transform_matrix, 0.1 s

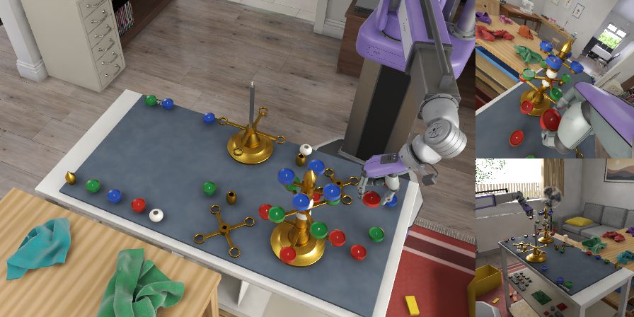R 696 168 222, 18 4 -98, 24 -97 0, 18, tips 15 19 121, 16 70 123, 7 33 70, -8 28 65, -17 31 56. Base. Camera 1454 261 1163, -55 -35 -76, -54 84 0
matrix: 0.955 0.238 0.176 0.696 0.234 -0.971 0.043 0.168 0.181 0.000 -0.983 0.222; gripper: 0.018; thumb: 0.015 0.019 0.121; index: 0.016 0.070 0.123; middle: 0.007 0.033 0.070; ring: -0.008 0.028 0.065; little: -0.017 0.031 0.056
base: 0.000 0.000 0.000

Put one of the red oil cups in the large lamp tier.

matrix: 0.984 0.039 0.174 0.639 0.039 -0.999 0.003 0.114 0.174 0.004 -0.985 0.214; gripper: 0.002; thumb: 0.016 0.033 0.118; index: 0.018 0.056 0.121; ring: -0.008 0.029 0.063; little: -0.016 0.031 0.057
